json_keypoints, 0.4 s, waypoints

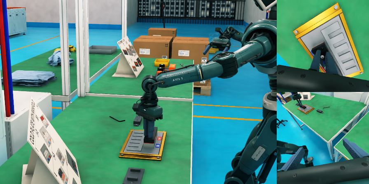R 365 -287 270, 29 77 -57, 94 -35 0, 110. L 420 635 71, 0 -1 -100, 89 -46 0, 15. Base. Camera -86 1964 626, 37 -89 -26, -92 -39 2
{"right": {"points": [330.2, -379.3, 338.4, 304.1, -264.1, 269.9, 425.7, -309.9, 269.9]}, "left": {"points": [420.0, 635.7, 191.1, 435.6, 626.8, 71.2, 404.7, 642.8, 71.0]}, "base": [0.0, 0.0, 0.000]}

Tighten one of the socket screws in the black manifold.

{"right": {"points": [330.6, -379.3, 338.7, 304.5, -264.1, 270.2, 426.1, -310.0, 270.1]}, "left": {"points": [413.8, 635.3, 191.3, 429.3, 643.3, 71.3, 398.6, 626.9, 71.3]}, "base": [0.1, -0.4, 0.000]}
